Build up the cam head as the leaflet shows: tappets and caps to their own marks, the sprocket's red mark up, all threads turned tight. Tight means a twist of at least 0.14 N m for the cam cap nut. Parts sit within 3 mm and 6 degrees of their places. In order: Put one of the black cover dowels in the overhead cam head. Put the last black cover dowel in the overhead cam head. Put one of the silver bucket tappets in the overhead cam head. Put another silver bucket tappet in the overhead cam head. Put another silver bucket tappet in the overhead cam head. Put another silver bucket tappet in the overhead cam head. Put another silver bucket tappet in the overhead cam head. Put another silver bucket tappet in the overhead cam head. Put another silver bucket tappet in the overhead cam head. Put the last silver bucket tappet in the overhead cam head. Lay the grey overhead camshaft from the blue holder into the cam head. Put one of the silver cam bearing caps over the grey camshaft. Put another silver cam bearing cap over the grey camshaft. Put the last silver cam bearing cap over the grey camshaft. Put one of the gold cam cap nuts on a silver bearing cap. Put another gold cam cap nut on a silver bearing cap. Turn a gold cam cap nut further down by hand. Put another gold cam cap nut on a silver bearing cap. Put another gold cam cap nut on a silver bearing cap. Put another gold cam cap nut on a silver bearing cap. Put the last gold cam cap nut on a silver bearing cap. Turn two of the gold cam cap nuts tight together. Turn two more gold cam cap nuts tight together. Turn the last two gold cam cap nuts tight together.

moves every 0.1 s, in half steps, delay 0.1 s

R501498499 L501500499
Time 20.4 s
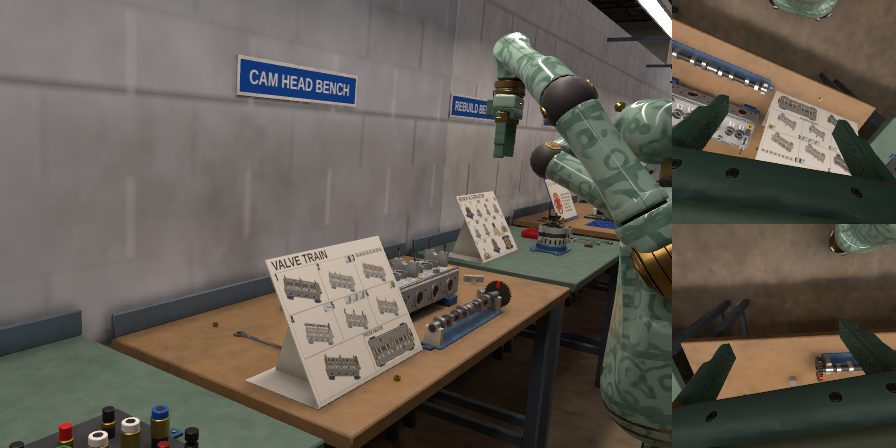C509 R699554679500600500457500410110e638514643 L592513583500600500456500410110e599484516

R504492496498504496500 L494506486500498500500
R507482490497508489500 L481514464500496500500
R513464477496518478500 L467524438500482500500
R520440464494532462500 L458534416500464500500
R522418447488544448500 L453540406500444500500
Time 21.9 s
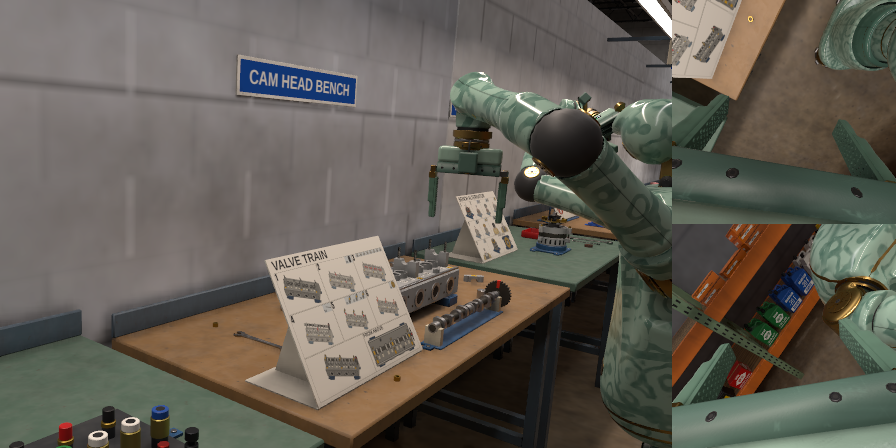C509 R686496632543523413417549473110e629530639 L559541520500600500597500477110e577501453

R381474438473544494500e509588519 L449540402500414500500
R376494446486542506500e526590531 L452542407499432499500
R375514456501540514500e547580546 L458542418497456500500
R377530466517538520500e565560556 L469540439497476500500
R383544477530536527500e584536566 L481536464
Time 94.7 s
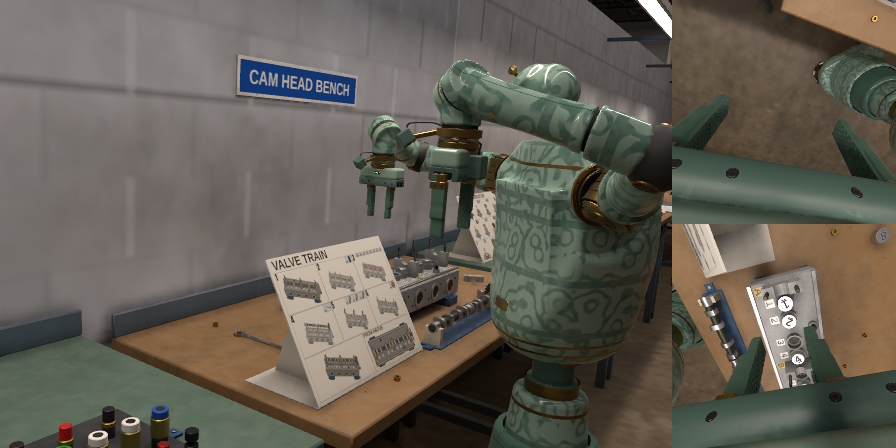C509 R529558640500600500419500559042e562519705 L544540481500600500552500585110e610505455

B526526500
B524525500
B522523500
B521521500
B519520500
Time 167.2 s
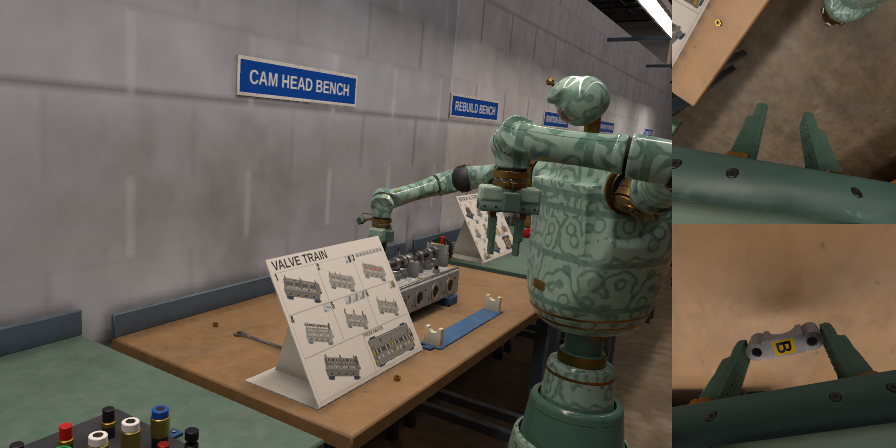C509 R542614752499600501538499593073e610538761 L582557534500600500599500489035e649508504

R522422400497434497500
R522424398500432498500
R521428395500432498500
R520432391498432499500
R521440388498432499500
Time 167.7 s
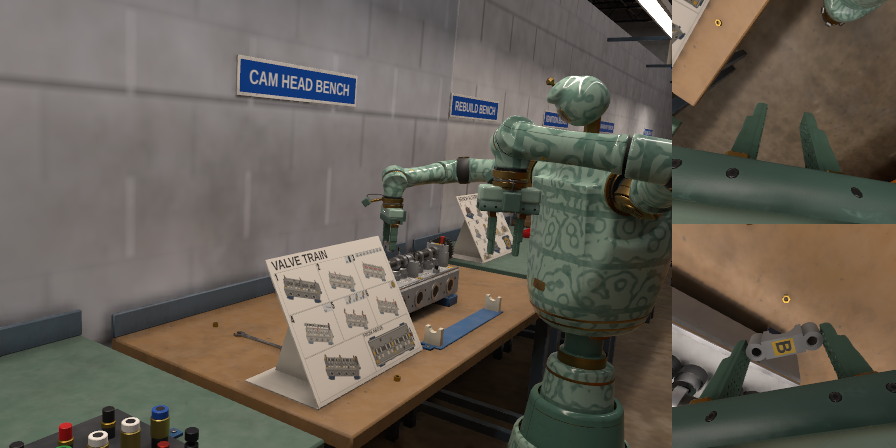C509 R547593724500600501476499597073e610531762 L582557534500600500599500489035e649508504

R524446382500432498500e455476467
R523454380500434498500
R523460380500440498500
R523470386500454498500
R520478399498470500500
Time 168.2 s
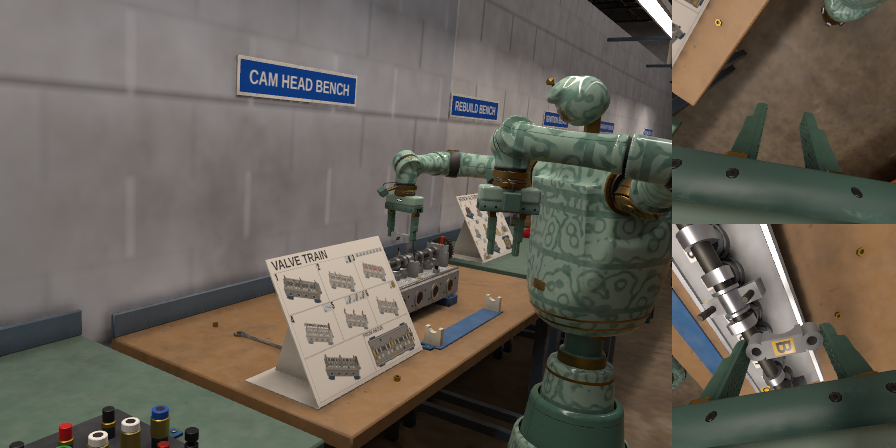C509 R553580692500600501426500567073e597526752 L582557534500600500599500489035e649508504

R514496429498484500500
R511514458
R506514480
hold
hold
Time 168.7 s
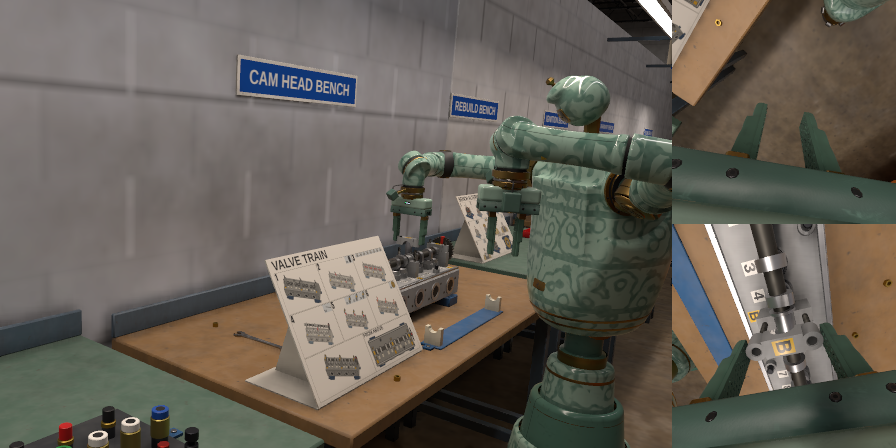C509 R556581678500600500419500559073e589526743 L582557534500600500599500489035e649508504

hold
hold
hold
R500500502
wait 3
R500502500
R500506502
R500508502
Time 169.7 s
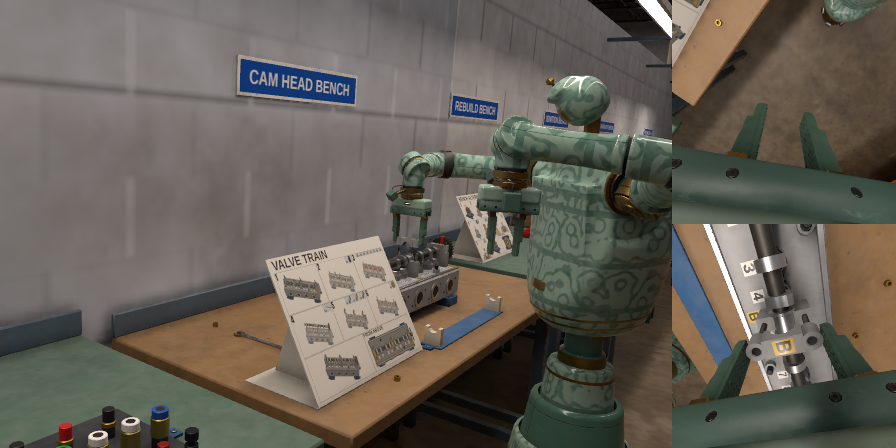C509 R555582678500600500419500559073e589526743 L582557534500600500599500489035e649508504

R500510500
R500514500
R502520500
R502522500
R500520500
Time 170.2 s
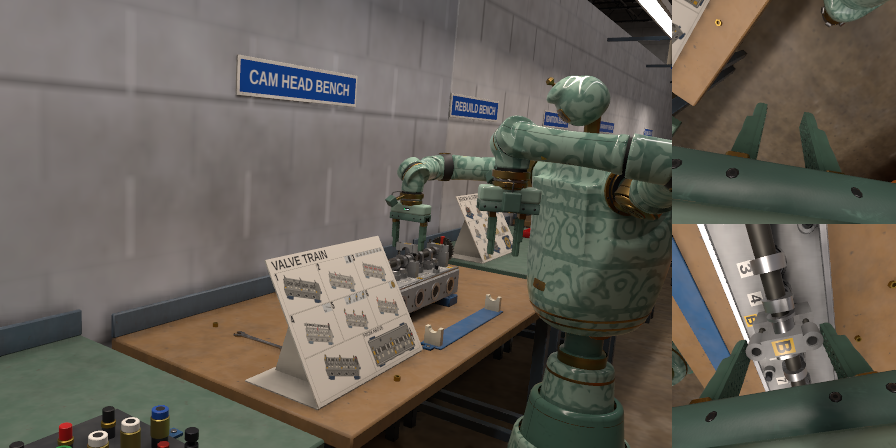C509 R555586678501600500419500559073e589528743 L582557534500600500599500489035e649508504

R500520500
R502520500
R500516502
R500512502
hold
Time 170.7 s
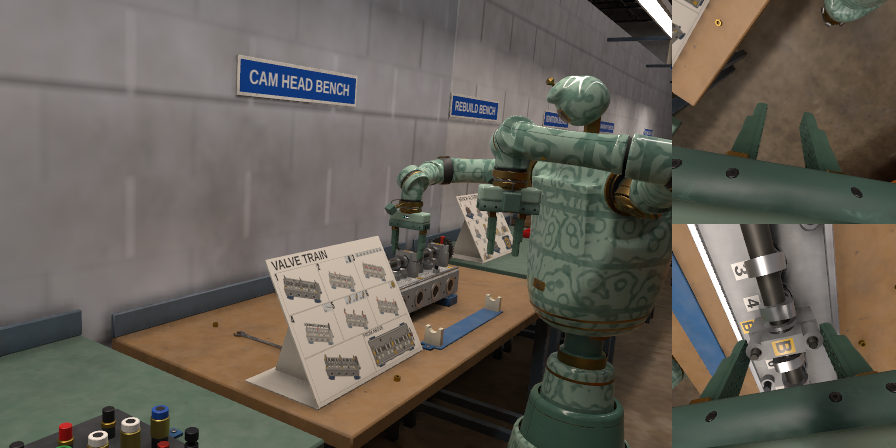C509 R555592679500600500419500559073e589531742 L582557534500600500599500489035e649508504

R502502500
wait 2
R502500500500500500513
hold
R500500500
hold
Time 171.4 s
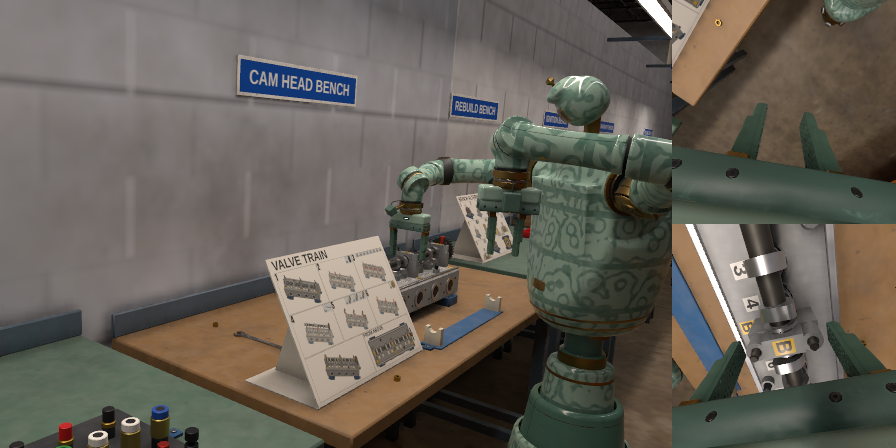C509 R555592678500600500419500559086e589532742 L582558534500600500599500489035e649508504

R500486500
R502462500
R501440504
R499426513
R494440528500504500500
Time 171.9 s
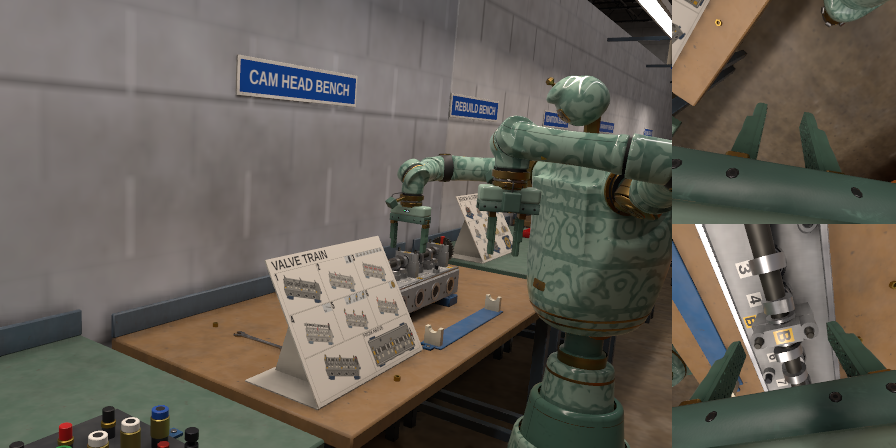C509 R555585679500600500419500559086e589528743 L582557534500600500599500489035e649508504

R489474552500512500500
R486512571500532500488
R483544584500558500500
R481564587500578500475
R483572584500588500500
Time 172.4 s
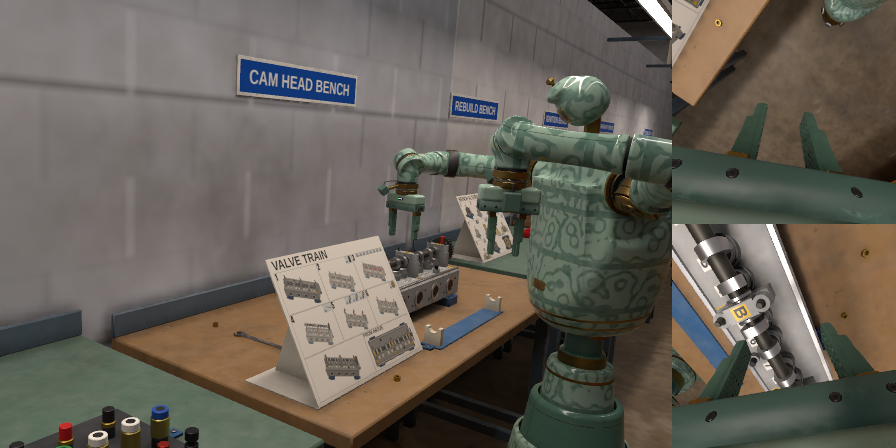C509 R552582694500600500437500577074e597527752 L582557534500600500599500489035e649509504

R484576582502590500480
R484578580502590500500
R483582578500590500500
R485586575500588502500
R486584565500572502500
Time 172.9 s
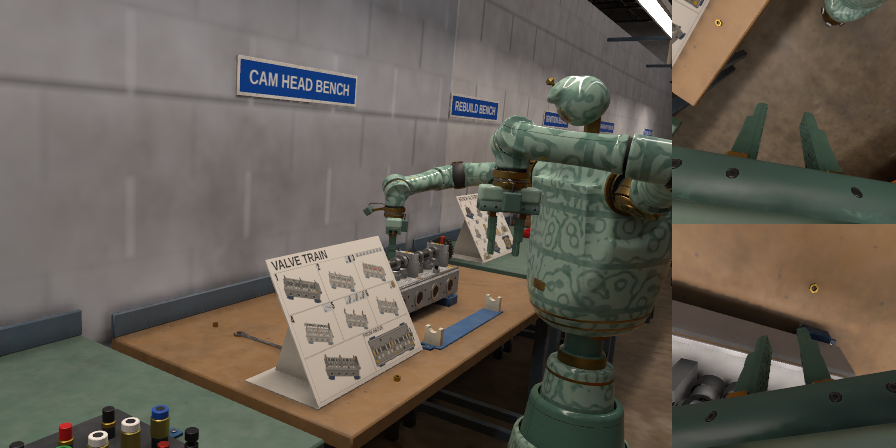C509 R547603717501600500518500598028e605536758 L582557534500600500599500489035e649509504

R489580550500546502500
R495568530500524502500
R499554513
R499534502
R500514498
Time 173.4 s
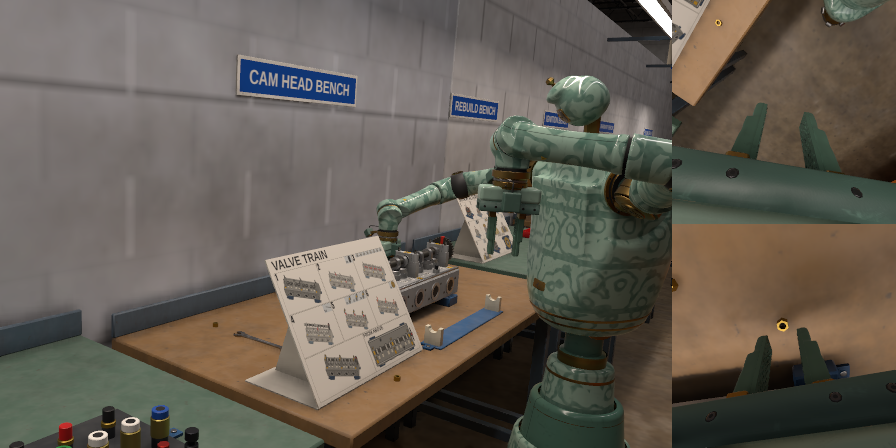C509 R545624729500600499555500583028e607544758 L582557534500600500599500489035e649508504

hold
hold
hold
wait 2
R500498498
hold
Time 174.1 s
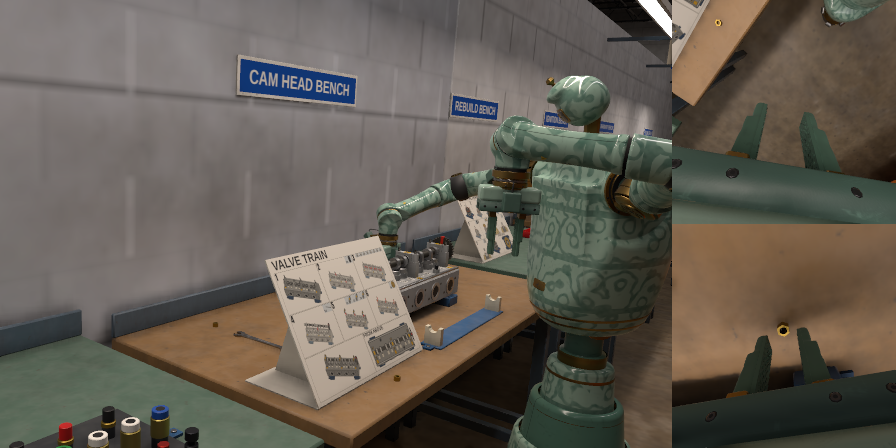C509 R545626729500600500555500584028e607545757 L582557534500600500599500489035e649508504

hold
R500500500
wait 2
R500506502500506500500
R500514502500510500500
R500520502
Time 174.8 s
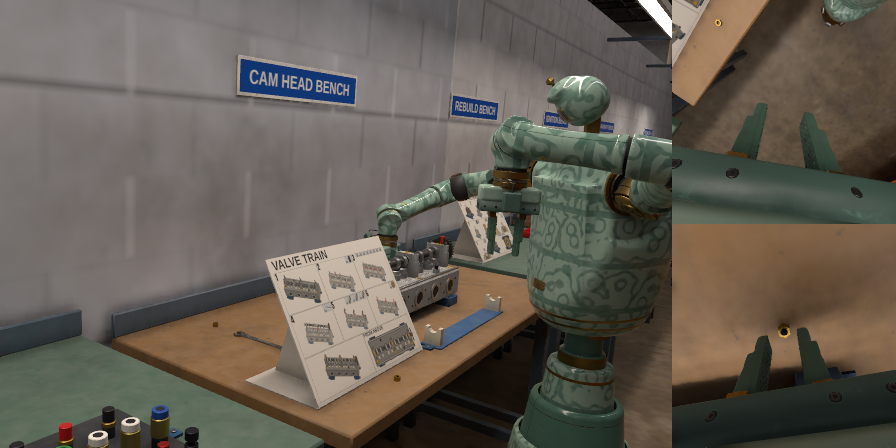C509 R545627729500600500557500582028e606546757 L582557534500600500599500489035e649508504

R500524502
R500520500
R500516498
R502510500
hold
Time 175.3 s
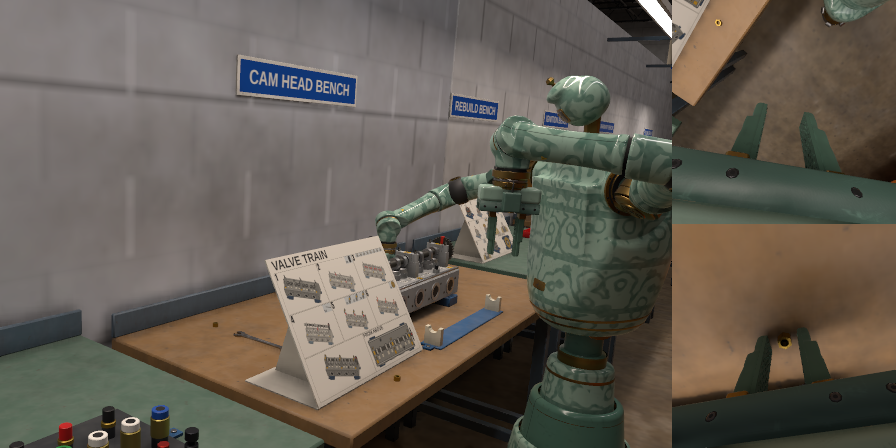C509 R545632729500600500558500581028e606548756 L582557534500600500599500489035e649508504

hold
R500498500500500500472
hold
hold
hold
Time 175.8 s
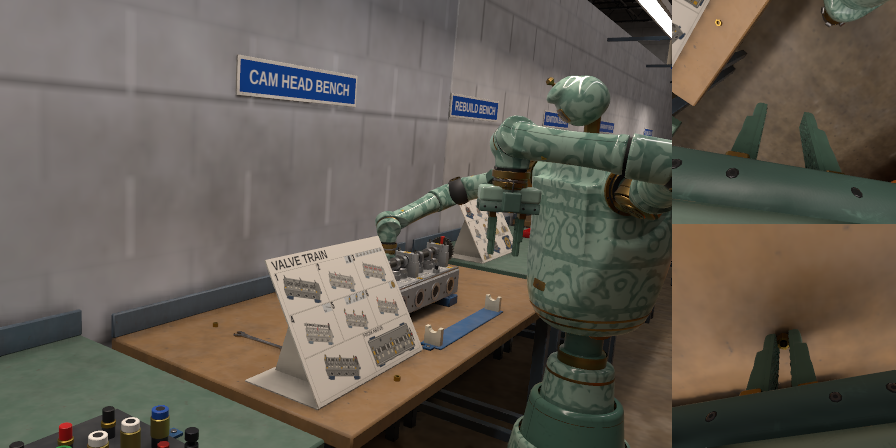C509 R545632729500600500558500581012e606549756 L582557534500600500599500489035e649508504

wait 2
R500472502
R500440502
R504410501
R508394498500494498500
R514398497501468498500
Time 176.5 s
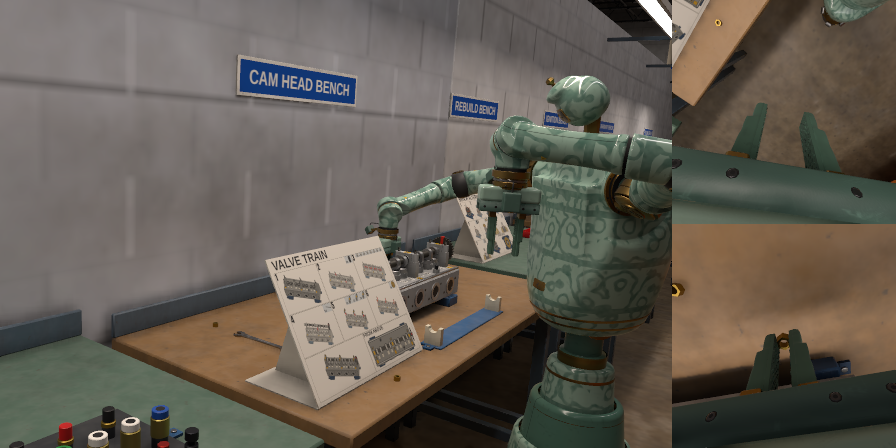C509 R545617729499600500558501582012e607543759 L582557534500600500599500489035e649508504

R518412496501438498500
R519432495500416498500
R522450497500404498500
R524460497500402500500
R524462497500402500500
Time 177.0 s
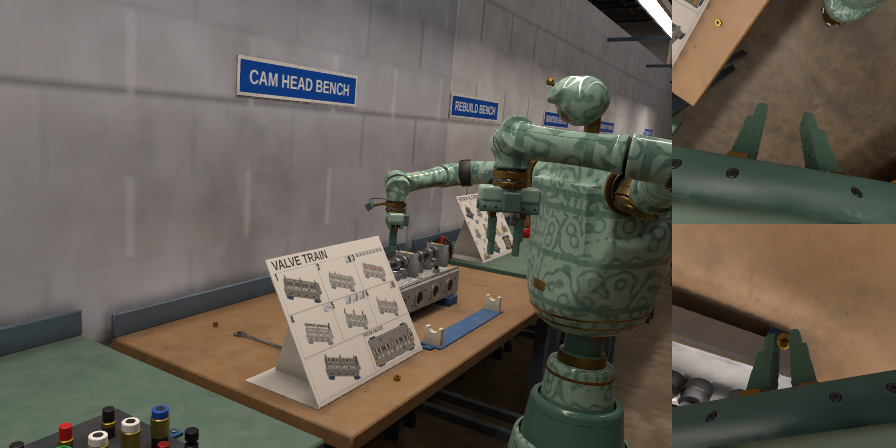C509 R550598728500600500491500600012e612534763 L582557534500600500599500489035e649508504

R528464496500402498500
R532468495500402498500
R536470496500402498500
R537474493500402500500
R539478493500404500500
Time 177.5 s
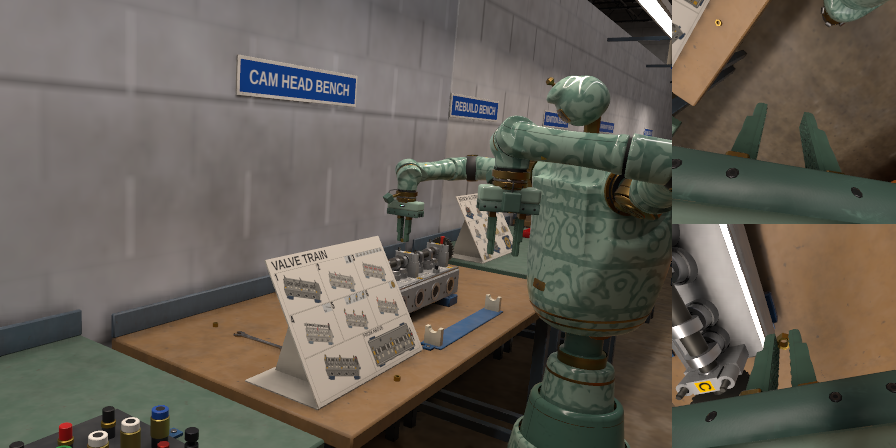C509 R558589726500600500414500551012e618529767 L582557534500600500599500489035e649508504

R540480495500404498500
R539478493500402498500
R541480492500402498500
R550480493500404498500
R555480491500414500500
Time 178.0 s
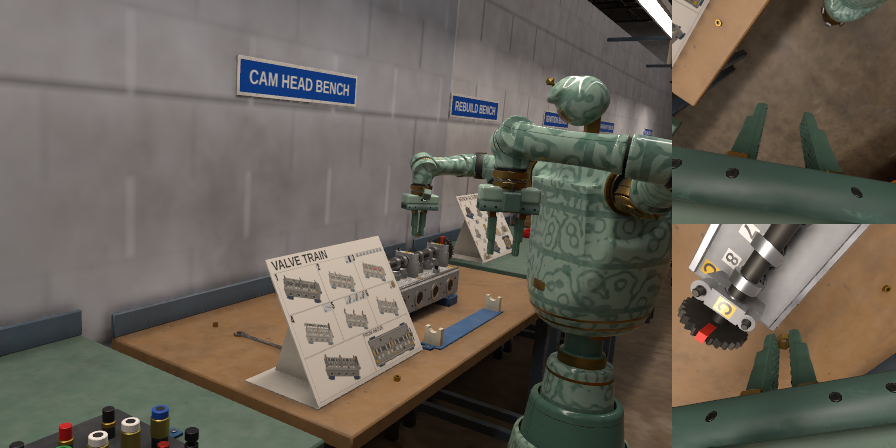C509 R570583724500600500408500461012e625527770 L582557534500600500599500489035e649508504

R547494491500444500500
R536510494500474498500
R518512498
hold
R500500500500500500500
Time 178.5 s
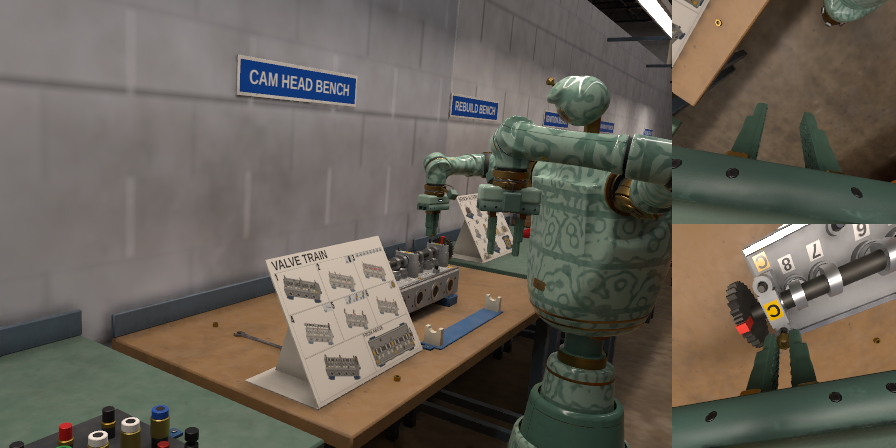C509 R579583723500600500428500430012e632526772 L582557534500600500599500489035e649508504

hold
hold
R500502500
R500504502
R500506502
R500506500
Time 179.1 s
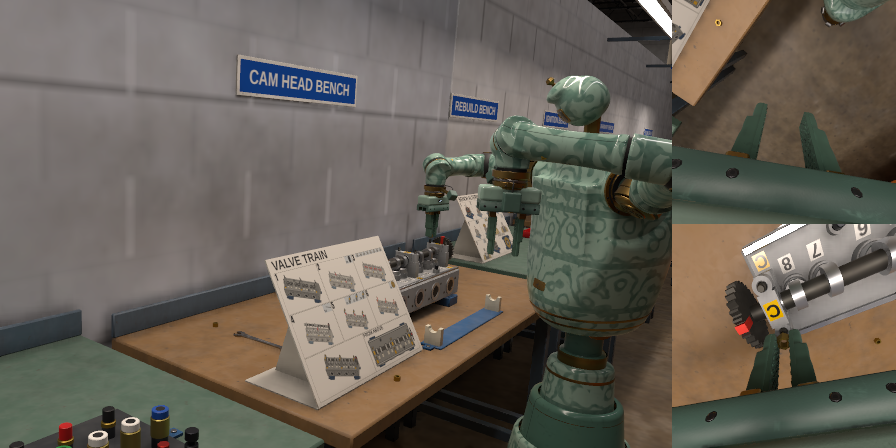C509 R579584723500600500428500430012e632527772 L582557534500600500599500489035e649508504

R500508500
R502510500
R502512500
R500510500
hold
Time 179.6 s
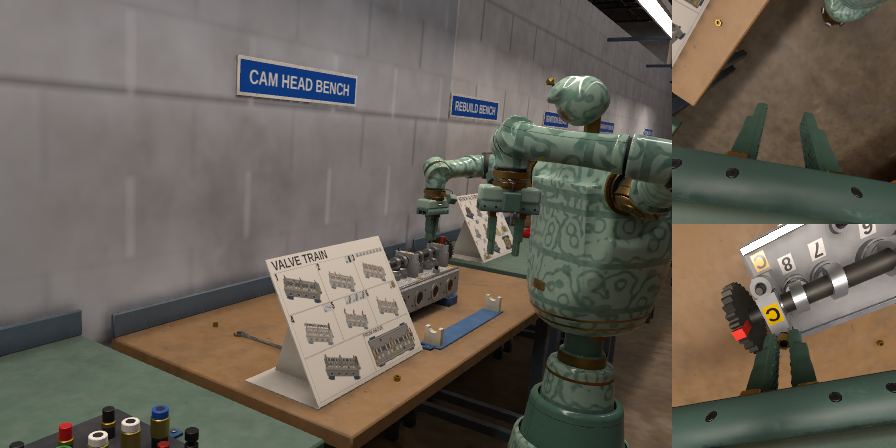C509 R579587723500600500428500430012e632527772 L582557534500600500599500489035e649508504

hold
R500502500500548500500
R500502500500594500500
R502502500500610500500
R502502500500612500500
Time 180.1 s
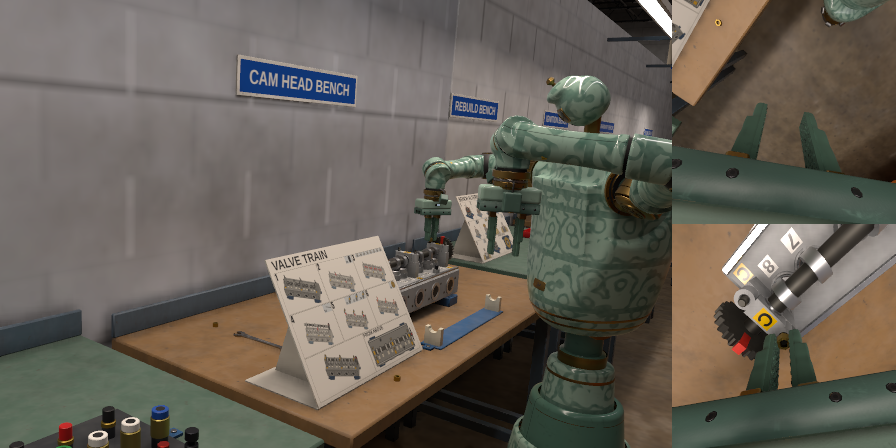C509 R579587723500600500405500469012e632527772 L582557534500600500599500489035e649508504

R502502500500612500500
R502502500500612500500
R502502500500612500500
R502502500500612500500
R502502500500614500500
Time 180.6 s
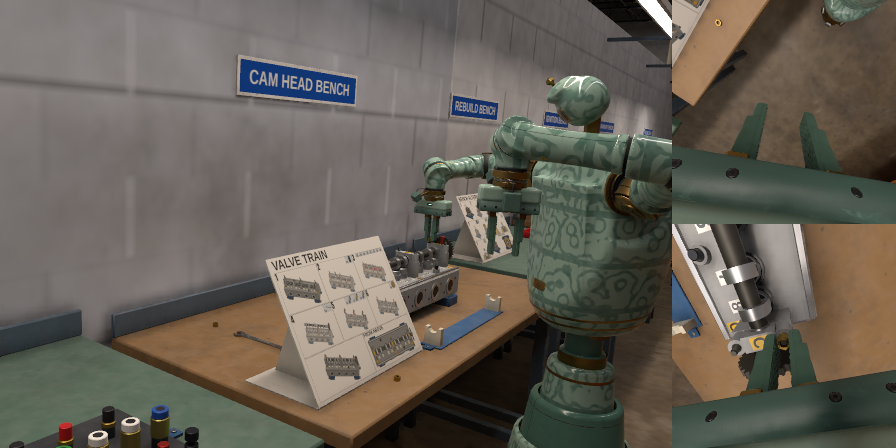C509 R579587723500600500427500569012e632527772 L582557534500600500599500489035e649508504

R502502500500614500500
R502502500500612500500
R502502500500612500500
R502502500500612500500
R502502500500612500500
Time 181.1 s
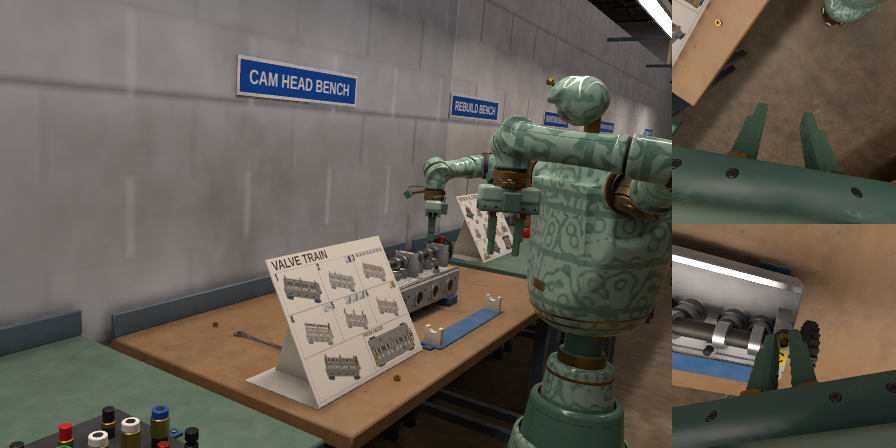C509 R579587723500600500526500597012e632527772 L582557534500600500599500489035e649508504

R502502500500612500500
R502502500500612500500
R502502500500612500500
R502502500500612500500
R502502500500612500500
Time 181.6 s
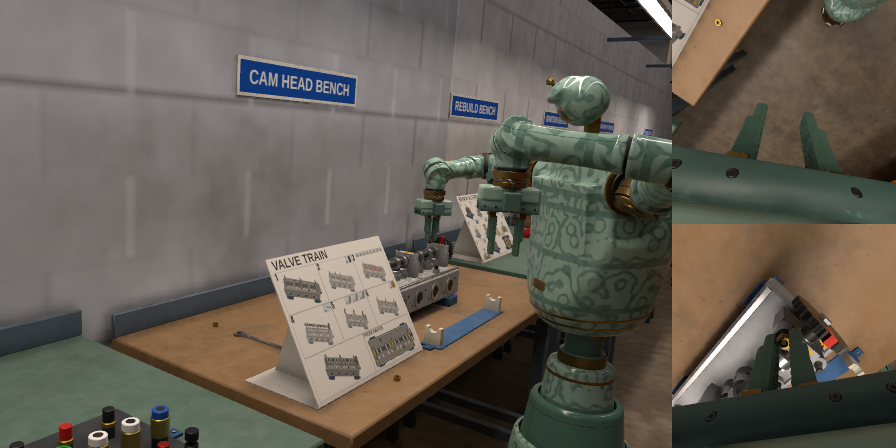C509 R579587723500600500597500524012e632527772 L582557534500600500599500489035e649508504

R500502500498612500500
R500502500498612500500
R500502500500606500500
R500502500500566498500
hold
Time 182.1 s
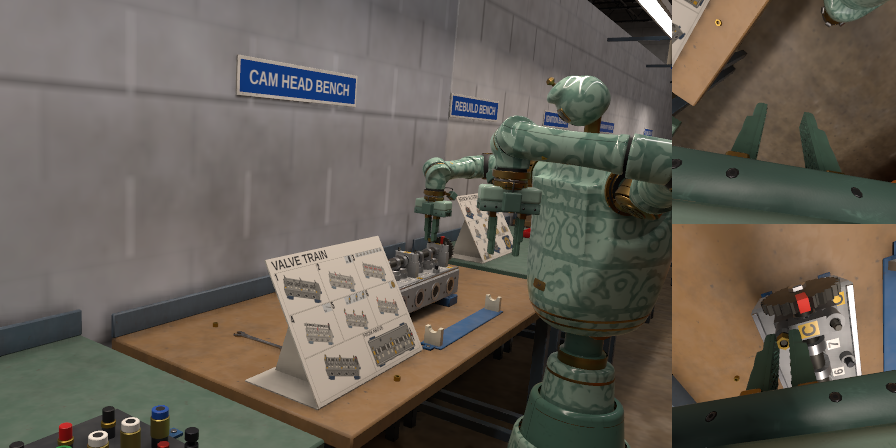C509 R579587723500600500573500431012e632527772 L582557534500600500599500489035e649508504

R500500500500504500500
hold
hold
R500500500500500500510
hold
hold
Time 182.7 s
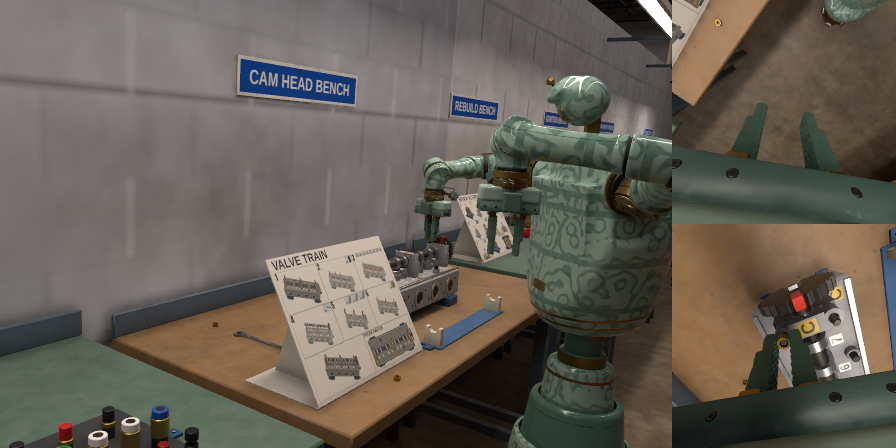C509 R579587723500600500570500428023e631527772 L582557534500600500599500489035e649508504

R502500500
R502496500
R496476499
R485460499500498500500
R458472495500484500500
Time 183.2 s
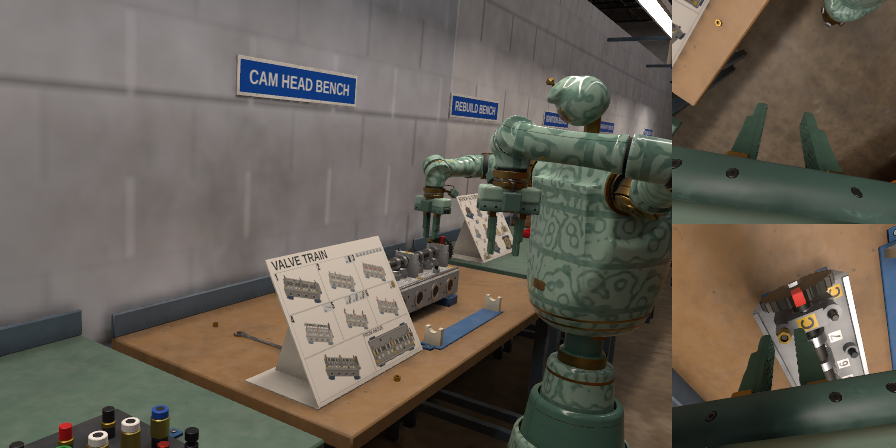C509 R578583723500600500570500428022e631527772 L582557534500600500599500489035e649508504

R428496492499464502500
R418514490499438502500
R422524489499414504504
R428528492499402506500
R433530493500400508504
